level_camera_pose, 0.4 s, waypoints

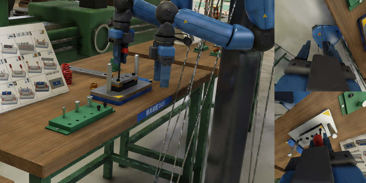R -43 372 1551, 0 100 1, -74 0 -67, 22. L 105 375 1317, 0 100 0, -23 0 97, 65. Base. Camera 529, 2 30 95, 100 -7 0
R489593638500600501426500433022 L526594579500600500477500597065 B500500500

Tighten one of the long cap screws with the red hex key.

R489595639500600501422501438000
